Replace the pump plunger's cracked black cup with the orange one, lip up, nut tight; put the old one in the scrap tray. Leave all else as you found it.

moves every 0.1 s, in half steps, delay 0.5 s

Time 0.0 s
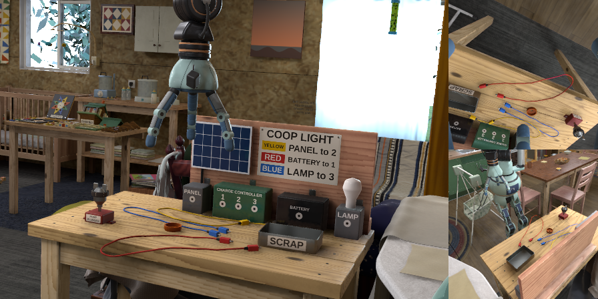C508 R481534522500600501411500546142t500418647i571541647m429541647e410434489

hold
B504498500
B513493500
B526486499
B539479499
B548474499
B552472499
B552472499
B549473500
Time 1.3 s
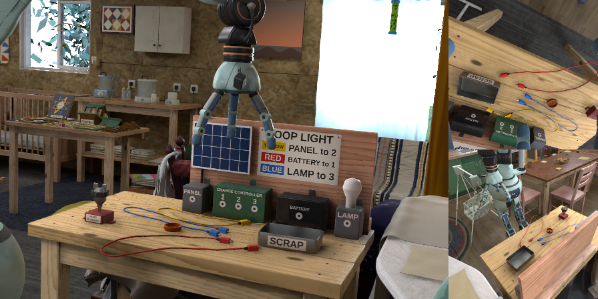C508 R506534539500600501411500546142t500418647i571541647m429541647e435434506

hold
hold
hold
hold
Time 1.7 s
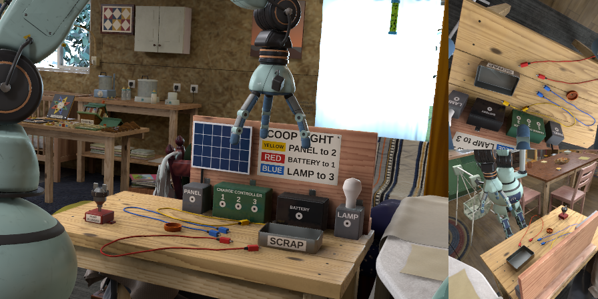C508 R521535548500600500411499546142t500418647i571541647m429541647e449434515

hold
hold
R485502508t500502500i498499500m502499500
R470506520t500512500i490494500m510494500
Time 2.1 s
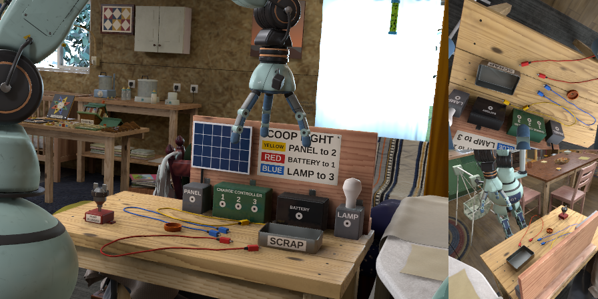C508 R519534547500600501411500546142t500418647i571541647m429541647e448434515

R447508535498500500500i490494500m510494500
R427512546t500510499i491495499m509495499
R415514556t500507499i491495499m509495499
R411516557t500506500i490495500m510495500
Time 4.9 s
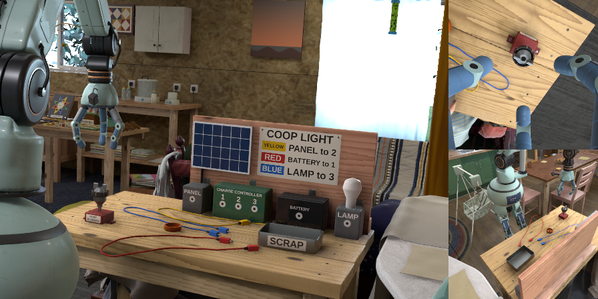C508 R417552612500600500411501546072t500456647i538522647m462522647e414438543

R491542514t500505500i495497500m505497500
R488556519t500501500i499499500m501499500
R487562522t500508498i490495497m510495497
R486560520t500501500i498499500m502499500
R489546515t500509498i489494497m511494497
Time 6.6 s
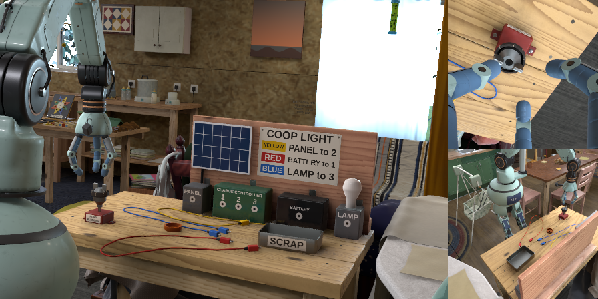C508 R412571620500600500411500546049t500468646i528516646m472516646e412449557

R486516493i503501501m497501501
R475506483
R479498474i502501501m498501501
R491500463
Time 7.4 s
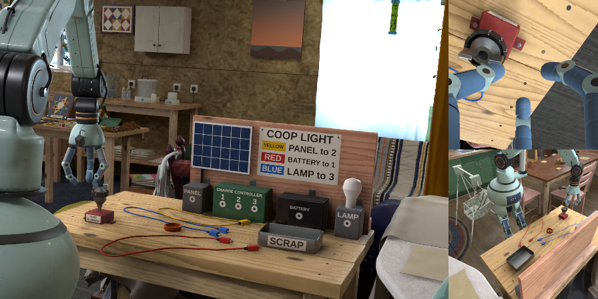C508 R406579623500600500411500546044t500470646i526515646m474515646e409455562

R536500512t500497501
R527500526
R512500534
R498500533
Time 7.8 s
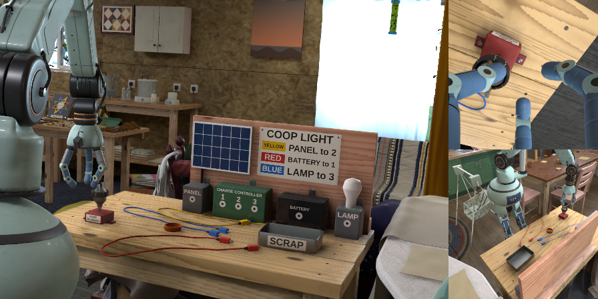C508 R409578617500600500411500546044t500471646i526515647m474515647e411452559

R493500522
R496500509
hold
Rt500502499
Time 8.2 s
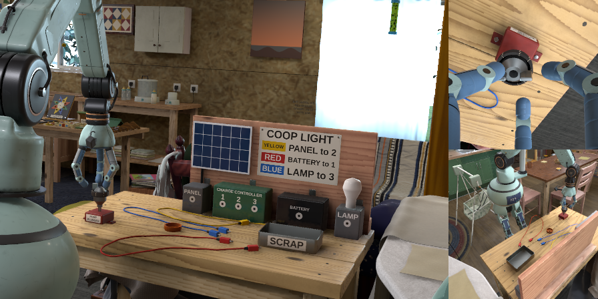C508 R415578621500600500411500547046t500468647i526515647m474515647e414454561

R497500503
R482500512t500503499
R468500520
R460500505t500504499
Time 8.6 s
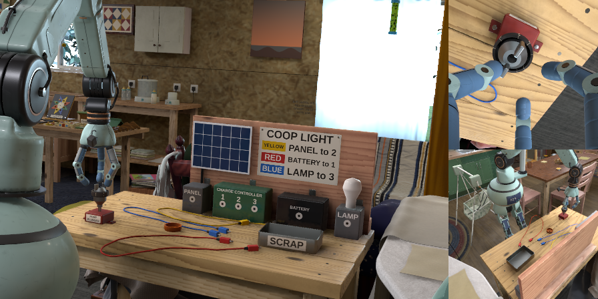C508 R414578624500600500411500546046t500467647i526515647m474515647e413456562

R458500481
R476498459t500504499
R497498451
R523500459t500501500
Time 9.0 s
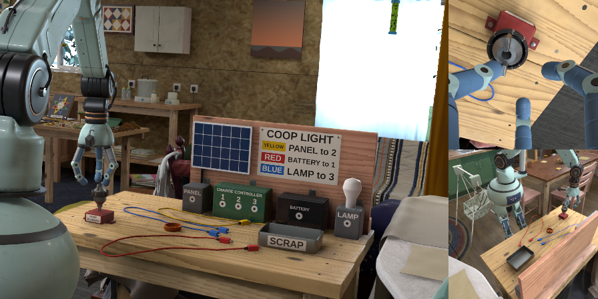C508 R411578626500600500411500546046t500467647i526515647m474515647e412457563

R541500476t500499501
R548500501
R543500523t500496501
R522500540t500496501
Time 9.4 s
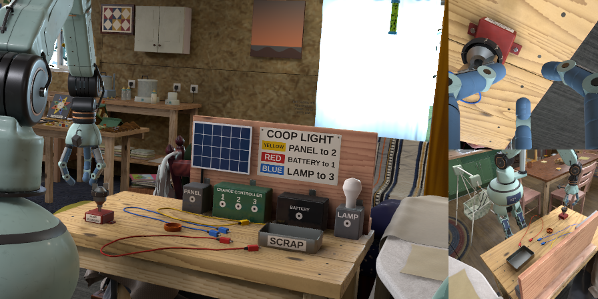C508 R406578620500600500411500546043t500472646i526515647m474515647e409453560

R500500549t500496501
R475500541t500498501
R458500522t500499500
R454500497t500501500
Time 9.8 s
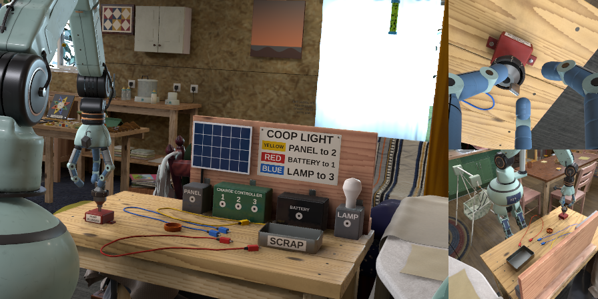C508 R414578619500600500411500546043t500473646i526515647m474515647e414453559

R459500475t500502499
R479498458t500503499
R500500451t500503499
R528500462
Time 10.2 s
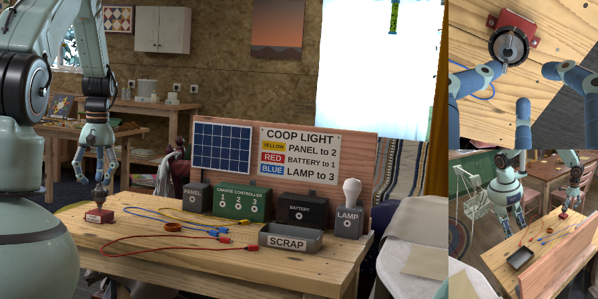C508 R411578627500600500411500546047t500466648i526515647m474515647e411457563

R544500479
R547500505
R540500527
R519500543t500498501
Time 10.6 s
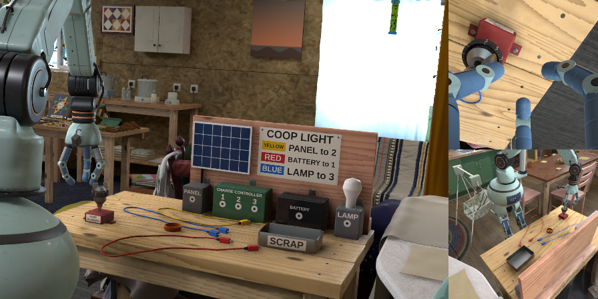C508 R406578619500600500411500546045t500470646i526515647m474515647e409452560

R495500548t500498501
R470500538t500499500
R455500519
R455500492
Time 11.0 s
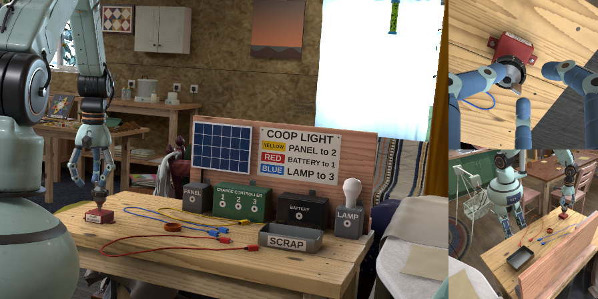C508 R415578619500600500411500546044t500471646i526515647m474515647e414453559

R462498470t500503499
R483498455
R507500453t500502500
R533500465
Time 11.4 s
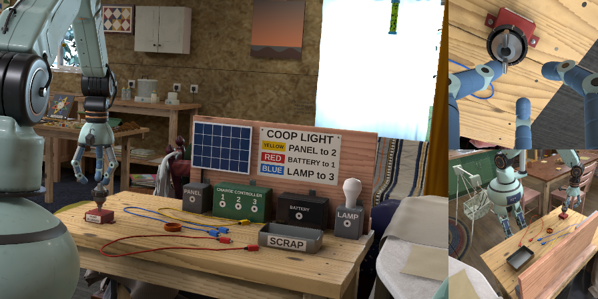C508 R410578627500600500411500546047t500467647i526515647m474515647e411457563

R546500485
R546500510
R536500530t500497501
R515500546
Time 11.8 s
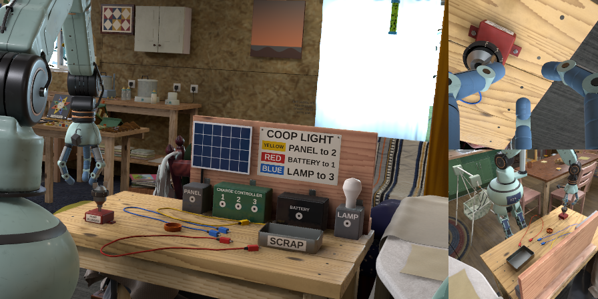C508 R406578619500600500411500546044t500471646i526515647m474515647e409452559

R489500548t500497500
R465500533t500499500
R454500513
R456500488t500502499
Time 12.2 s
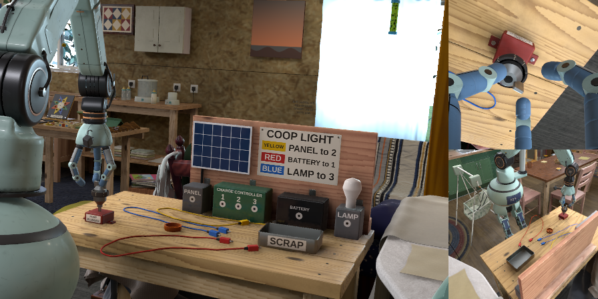C508 R415578620500600500411500546044t500471646i526515647m474515647e414453560

R465500467t500502500
R489500453
R513500454t500501500
R536500469
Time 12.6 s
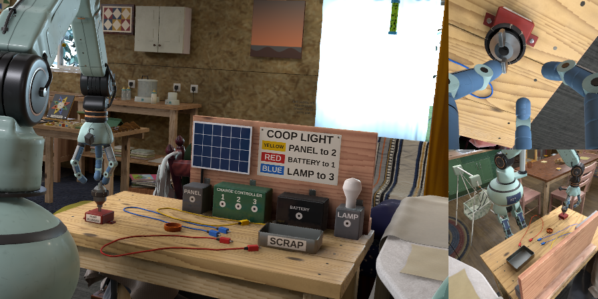C508 R409578627500600500411500546046t500467647i526515647m474515647e411456563

R547498491
R541500515
R529500534
R511502536
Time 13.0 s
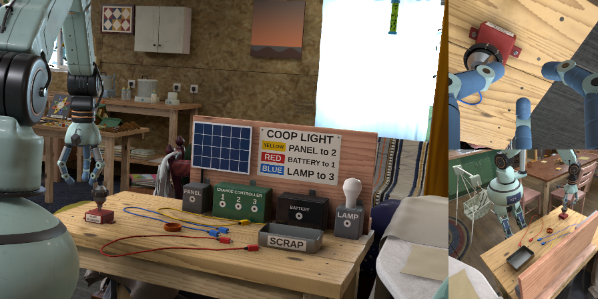C508 R407578618500600500411500546045t500470647i526515647m474515647e410452559

R495500530
R492500516
hold
hold
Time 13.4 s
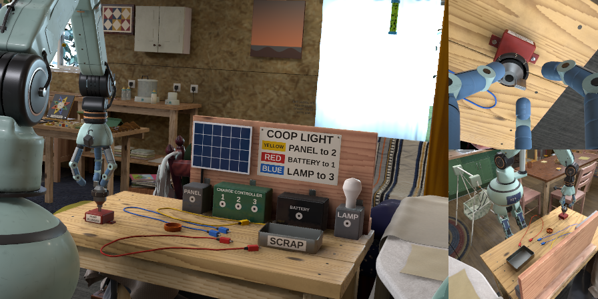C508 R415577620500600500411500546045t500470647i526515647m474515647e414453560

R509500494500488500500t500498500i502501500m498501500
R516500488500476500500
R516500488500472500500
R512500491500472500500
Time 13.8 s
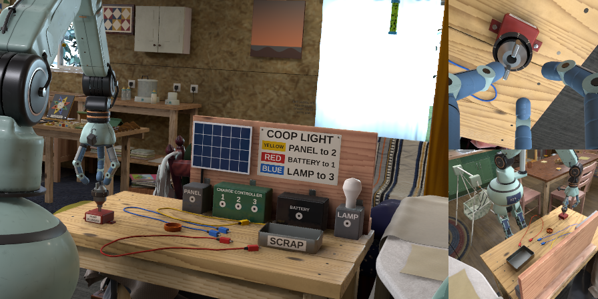C508 R414578624500600500411500546045t500469647i526515647m474515647e413455562

R505500497500482500500
R502500500
hold
hold
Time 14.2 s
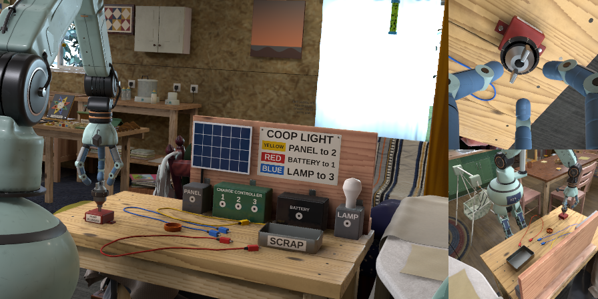C508 R416578622500600500406500534049t500468647i528516647m472516647e414454561

Rt500505500i496497500m504497500
hold
Rt500505500i495498500m505498500
Rt500505500i495498500m505498500
Rt500505500i495498500m505498500
Rt500505500i496497500m504497500
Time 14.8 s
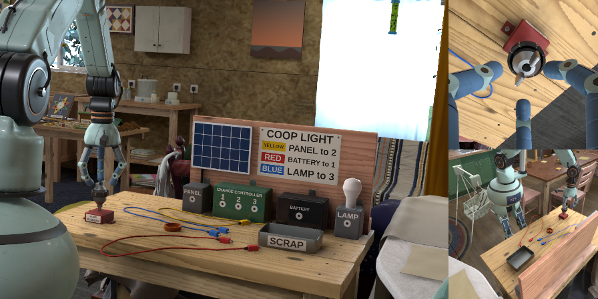C508 R417578622500600500403500526049t500468647i528516647m472516647e415454560

Rt500505500i496497500m504497500
Rt500505500i496497500m504497500
Rt500505500i495497500m505497500
Rt500505500i495497500m505497500
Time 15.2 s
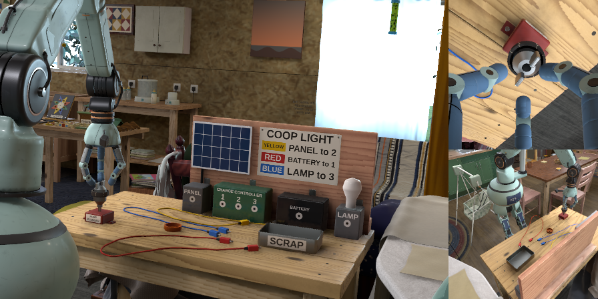C508 R417578622500600500403500526036t500474647i522513647m478513647e415454560

Rt500505500i499500500m505497500
Rt500505500m505497500
Rt500505500m505497500
Rt500499500m505497500
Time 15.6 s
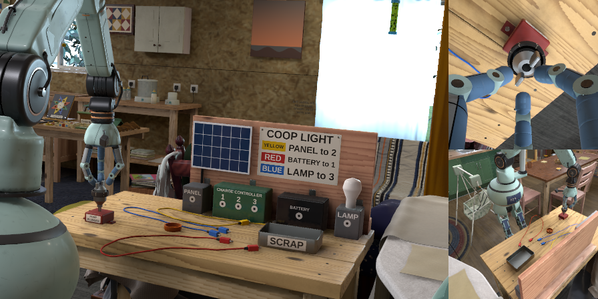C508 R417578622500600500403500526024t500481647i518510647m482510647e415454560

Rm505497500
Rt500502499i498499499m502499499
Rt500509496i491494495m509495494
Rt500515493i483490491m515491489
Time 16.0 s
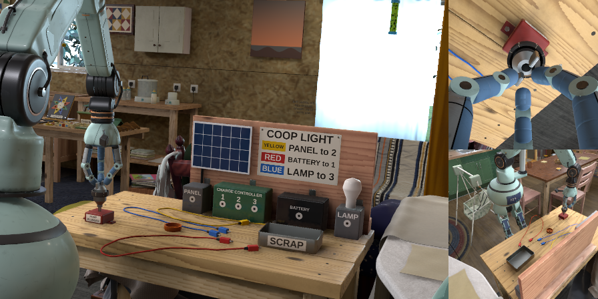C508 R417578622500600500403500526015t500486647i516510647m488507647e415454560

Rt500516492i481488489m518490487
Rt500512494i491494495m513489490
Rt500514493i492494495m515487488
hold
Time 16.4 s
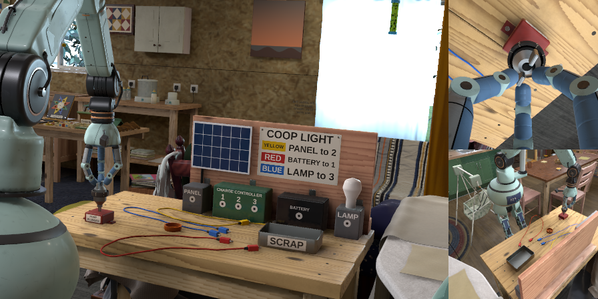C508 R417578622500600500403500526012t500487647i516510647m491505647e415454560

R500494498i491495495
R500484498t500515492i490494494m515485488
R503474497t500514492i491495494m513486488
R510470491
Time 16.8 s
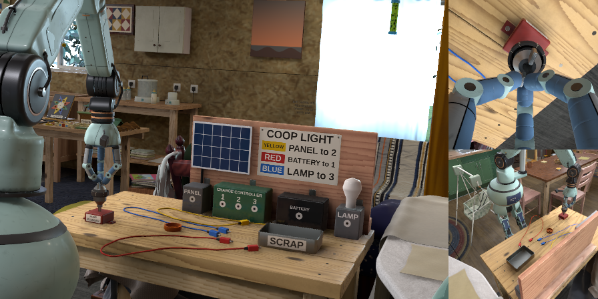C508 R417578622500600500403500526002t500490646i507505643m495506645e415454560

R526474479m513485488
R548488460t500516491i489493493m515484487
R565502445t500518489i487492491m517482484
R575516435t499520487i485491489m519481482
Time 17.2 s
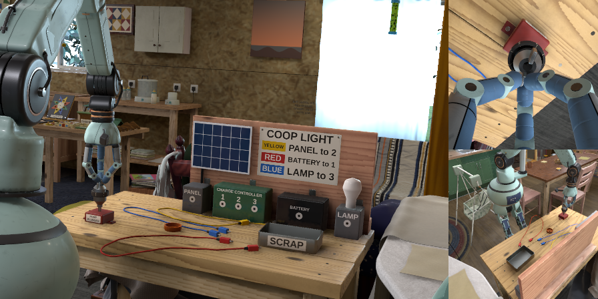C508 R417576622500600500403500526001t500490646i507505643m495505645e415452559

R568538440
R549562457t499520487
R529568475t499520488m519480482
R512550491
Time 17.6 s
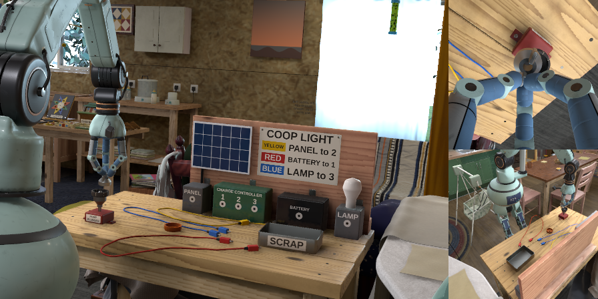C508 R425572615500600500403500526001t500490646i507505643m495505645e419447554

R501528498
R500510498
Rt499520487i486492490m518480482
hold
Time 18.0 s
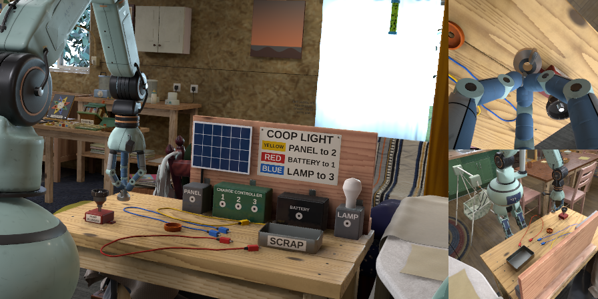C508 R438582604500600500404500526001t500491646i507505643m495505645e426450555

hold
R498514500t499521487i487492491
R500530500
R500538500t499521486m517479482
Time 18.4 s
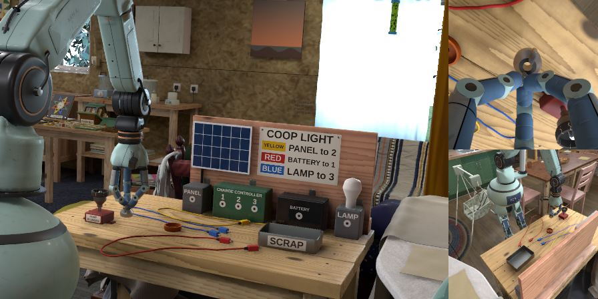C508 R439587604500600500403500526001t500491646i506505642m495505645e427453557

R500538500
R500528500
R500518500t499520487i488493492m516479483
hold
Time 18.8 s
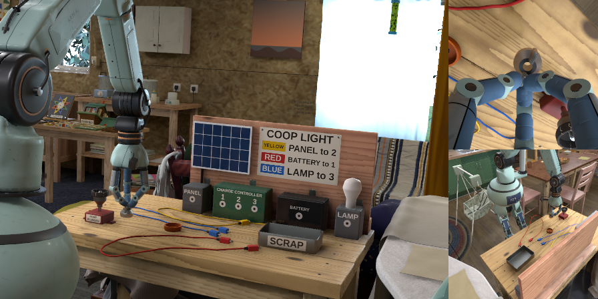C508 R438589604500600500403500526001t500491646i506505643m495505645e427455558

R500502500
Rt499521487
Rt499521486
Rt499516491i491495495m515486488
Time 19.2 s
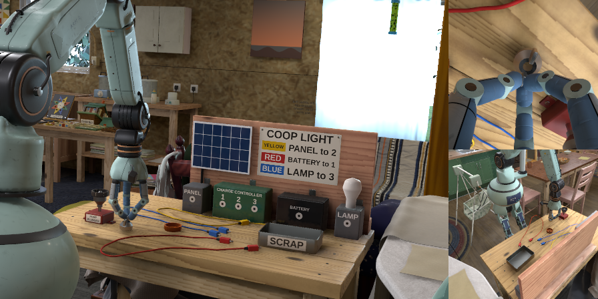C508 R438596604500600500403500526001t500491645i506505642m494505645e428459561

Rt500506497i497498498m504494496
Rt500499500i501500500m499500500
Rt500497500i503501500m497501500
Rt500495500i504502500m496502500
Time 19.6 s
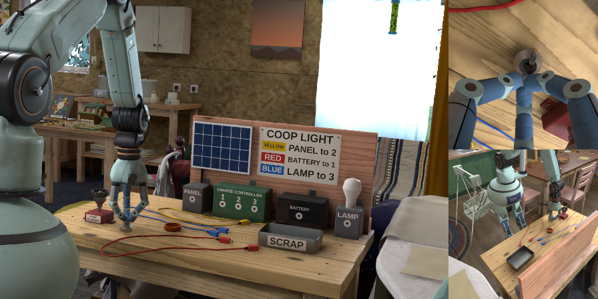C508 R438597604500600500403500526001t500491646i506505642m494505645e428459561

Rt500482500i519510502m482509500
Rt500474500i527514503m475513501
Rt500479500i520510503m479511501
Rt500490500
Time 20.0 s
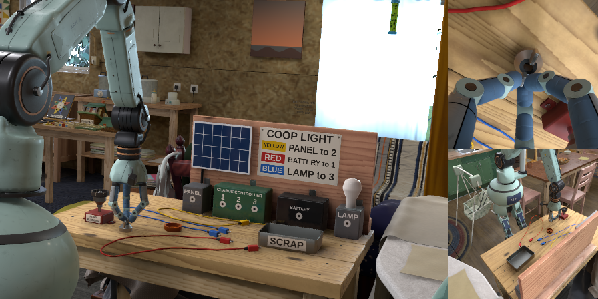C508 R438597604500600500404500526004t500489646i507506643m493506646e428459561

hold
hold
R500498500
R500496500500502500500
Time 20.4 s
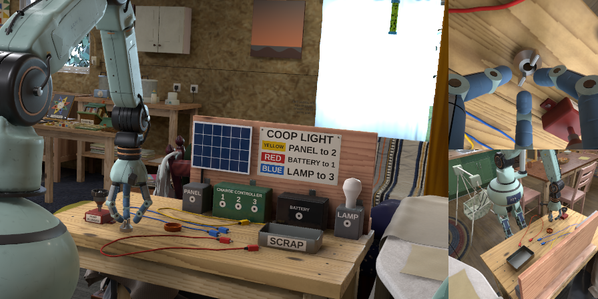C508 R438597604500600500404500526046t500468646i527516645m475515646e428459561

R500490500500512500500
R500482500500524500500
R500464500500528500500i501500500
R499446502500530500500
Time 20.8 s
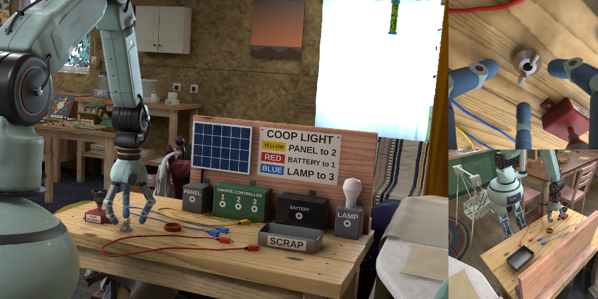C508 R438597604500600500404500526059t500462646i532519646m467519647e428459561

R491432506500530500500
R480428511500530500500
R466436523500530500500
R454448532498528500500
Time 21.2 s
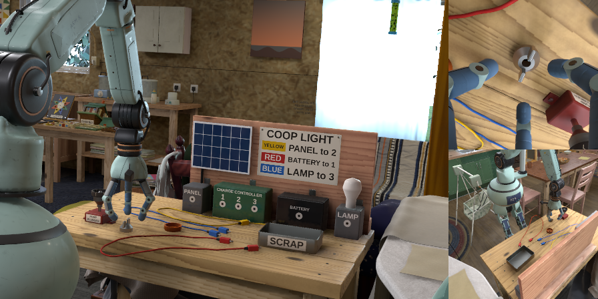C508 R439592604500600500408500540059t500462646i532519646m467519647e428456559

R447466537498528500500
R445482538500530500500
R449494535500530502500
R452504532500528502500
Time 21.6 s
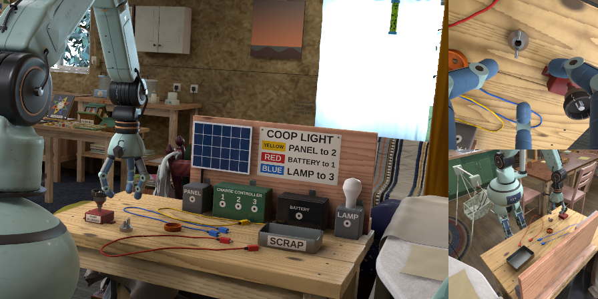C508 R434578606501600501420500559060t500462646i533519646m467519647e423448553

R463524525500520500500
R476540518502512500500
R488544509
R497538503
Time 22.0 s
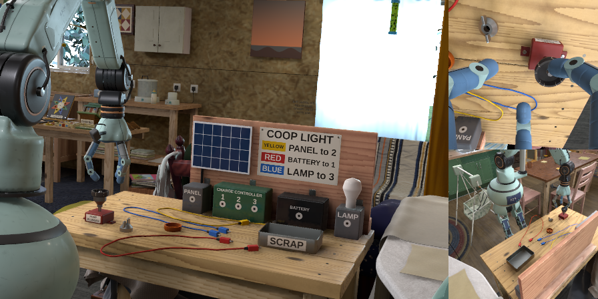C508 R423573614500600500435500576060t500462646i533519646m467519647e418448554

R500526500
R500518498
R500508500
hold
